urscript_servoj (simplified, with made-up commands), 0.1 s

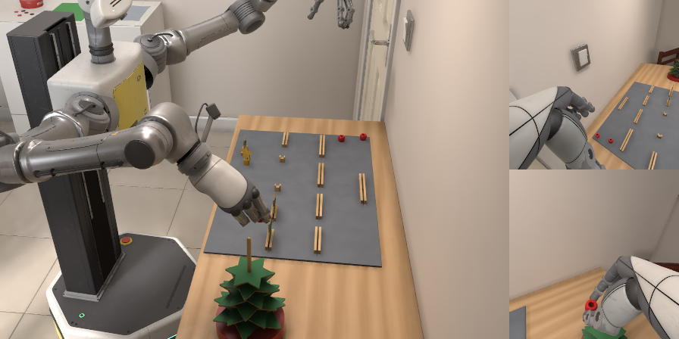R joints 65 108 -50 86 -79 59 -126, 598 -551 271, 34 39 -86, 74 -68 -1, 7, tips 16 35 134, 16 67 135, 7 49 68, -11 46 61. L joints 77 66 -18 81 106 -100 19, 639 330 350, -22 -37 -90, -86 52 0, 104, tips 9 10 133, 25 -112 135, 6 -113 135, -11 -113 131. Torso joints 530. Base. Camera 749 -1334 893, -16 82 -55, 98 19 -1
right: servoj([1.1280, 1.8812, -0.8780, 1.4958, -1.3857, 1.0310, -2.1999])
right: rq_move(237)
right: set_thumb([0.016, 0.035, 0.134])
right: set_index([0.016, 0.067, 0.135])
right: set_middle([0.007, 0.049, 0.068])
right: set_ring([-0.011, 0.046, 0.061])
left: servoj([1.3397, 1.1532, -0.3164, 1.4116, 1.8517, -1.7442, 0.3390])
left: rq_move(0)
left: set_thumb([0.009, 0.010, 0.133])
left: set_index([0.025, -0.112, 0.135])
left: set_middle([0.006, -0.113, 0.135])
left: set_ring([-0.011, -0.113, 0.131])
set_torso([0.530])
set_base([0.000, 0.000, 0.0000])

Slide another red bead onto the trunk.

right: servoj([1.0990, 1.9159, -0.8894, 1.4335, -1.3237, 1.0189, -2.3067])
right: rq_move(255)
right: set_thumb([0.017, 0.042, 0.132])
right: set_index([0.017, 0.060, 0.133])
right: set_ring([-0.011, 0.045, 0.061])
left: servoj([1.3406, 1.1525, -0.3177, 1.4100, 1.8506, -1.7452, 0.3378])
left: set_middle([0.007, -0.113, 0.135])
set_base([0.000, 0.000, -0.0001])
